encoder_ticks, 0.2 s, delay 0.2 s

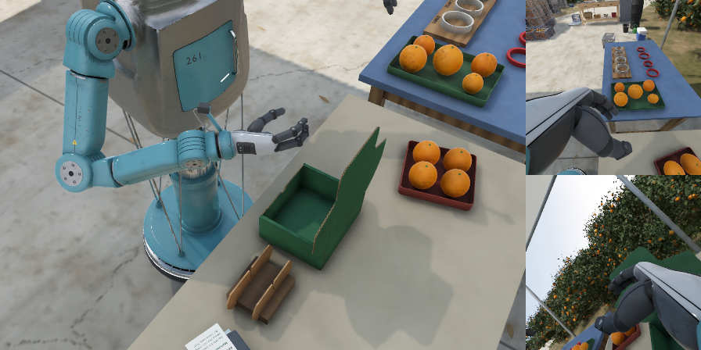R joints 17 34 -27 124 -122 16 -112, 457 -49 1104, 9 99 7, 99 -9 12, 54, tips 15 11 124, 24 79 126, 6 82 125. L joints -7 130 27 127 -83 91 3, 413 383 1176, 58 2 -82, 45 -85 29, 54, tips 15 -11 124, 24 -78 125, 6 -82 125. Torso joints 328. Base. Camera 937 -667 1812, -44 49 -75, 74 68 1
2238,2436,1740,3459,663,2231,776,54,15,11,124,24,79,126,6,82,125,1965,3528,2355,3496,1099,3079,2083,54,15,-11,124,24,-78,125,6,-82,125,328,0,0,2048

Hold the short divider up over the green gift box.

2407,2586,1428,3353,792,1853,907,34,15,21,124,24,70,126,6,70,125,1989,3443,2354,3447,1200,3014,2045,34,15,-21,124,24,-70,125,7,-70,125,328,0,0,2048
